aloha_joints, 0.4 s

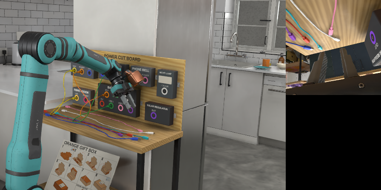R joints -20 6 103 -39 84 113, 678 70 118, 7 -64 -76, 100 10 1, 27. Camera -526 -1259 545, 68 70 -20, 72 -69 4
[-0.341, 0.098, 1.806, -0.687, 1.463, 1.976, 0.25]

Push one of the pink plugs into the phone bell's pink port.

[-0.341, 0.160, 1.852, -0.751, 1.462, 2.107, 0.25]
